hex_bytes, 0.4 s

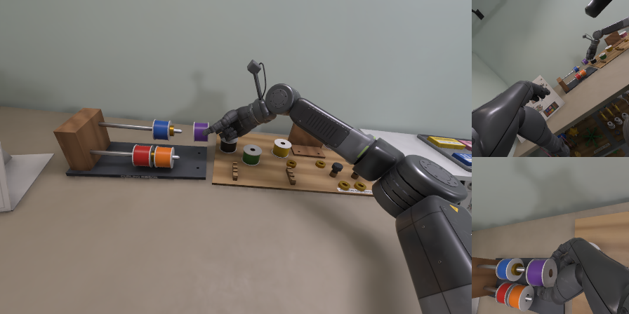R -44 283 492, -84 44 -32, -7 50 86, 33, tips 15 14 125, 15 78 125, 6 45 63, -10 42 56, -22 41 51. L -323 105 -181, 2 87 50, -3 50 -87, 96, tips 15 12 123, 21 -106 124, 4 -106 125, -13 -107 122, -28 -104 102. Base. Head -24 20. Camera 1171, 8 59 81, 99 -13 0

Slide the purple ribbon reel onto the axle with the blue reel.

84B8208B9800800800D10800800800800800800800800800800800800800800800800800800800800800000800800800800800800800800800800800800800800800800800800800800
